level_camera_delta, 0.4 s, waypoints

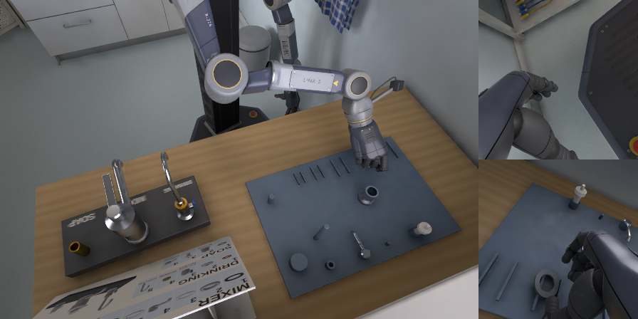R 367 665 392, 28 96 8, 26 0 -96, 32, tips 16 14 108, 15 79 109, 6 44 74, -10 40 66, -21 39 59. L 213 1070 937, -28 87 40, -50 -49 72, 96, tips 15 12 123, 21 -106 124, 4 -106 125, -13 -107 122, -28 -104 102. Base. Camera 1505, 0 86 50, 100 0 0

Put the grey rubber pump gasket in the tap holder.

R507527503500504500499t500500500i500500500m500500500r500500499l500499500 L500500500500500500500 B500500500
